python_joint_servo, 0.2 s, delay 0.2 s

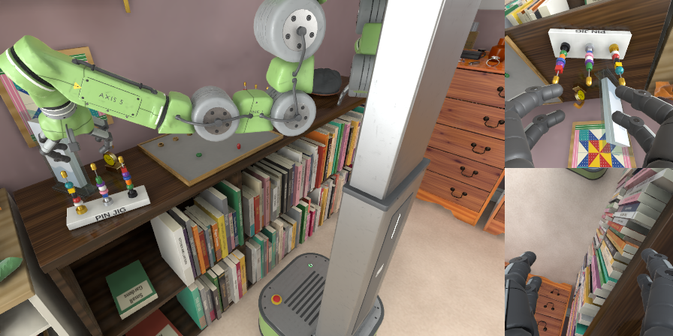R joints 62 -31 84 57 124 142 38, 252 -524 86, 0 -1 -100, 91 41 0, 126, tips 18 -74 147, 18 74 147, -18 74 147, -18 -74 147. L joints 63 -2 85 38 88 -143 -98, 404 564 231, 49 -13 -86, 26 97 0, 60, tips 18 38 138, 18 -39 138, -18 -38 139, -18 38 139. Torso joints 767. Base. Camera -303 665 549, 61 -57 -55, -69 -72 -3
right.servo_j([1.087, -0.543, 1.470, 0.997, 2.169, 2.480, 0.658])
right.gripper.move(0.126)
right.move_thumb(0.018, -0.074, 0.147)
right.move_index(0.018, 0.074, 0.147)
right.move_middle(-0.018, 0.074, 0.147)
right.move_ring(-0.018, -0.074, 0.147)
left.servo_j([1.104, -0.039, 1.478, 0.659, 1.531, -2.491, -1.712])
left.gripper.move(0.060)
left.move_thumb(0.018, 0.038, 0.138)
left.move_index(0.018, -0.039, 0.138)
left.move_middle(-0.018, -0.038, 0.139)
left.move_ring(-0.018, 0.038, 0.139)
torso.move(0.767)
base.move(0.000, 0.000, 0.000)

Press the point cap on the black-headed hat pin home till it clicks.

finish()
